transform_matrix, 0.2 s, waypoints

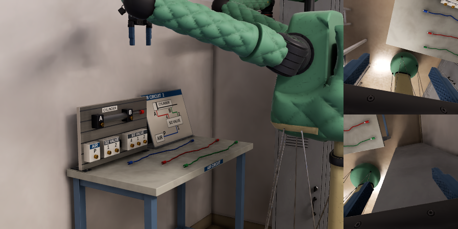R 509 -809 1418, 0 0 -100, 0 -100 0, 110. L 704 228 1389, 0 0 -100, 0 -100 0, 110. Base. Camera -373 1782 1381, 50 -85 -16, -86 -51 0
right matrix: 1.000 0.000 -0.002 0.509 0.000 -1.000 0.003 -0.809 -0.002 -0.003 -1.000 1.418; gripper: 0.110
left matrix: 1.000 0.000 -0.001 0.704 0.000 -1.000 0.003 0.228 -0.001 -0.003 -1.000 1.389; gripper: 0.110
base: 0.000 0.000 0.000

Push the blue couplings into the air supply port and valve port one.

right matrix: 1.000 0.000 -0.002 0.509 0.000 -1.000 0.000 -0.806 -0.002 0.000 -1.000 1.420
left matrix: 1.000 0.001 -0.002 0.704 0.001 -1.000 0.001 0.231 -0.002 -0.001 -1.000 1.388
base: 0.003 0.050 0.002
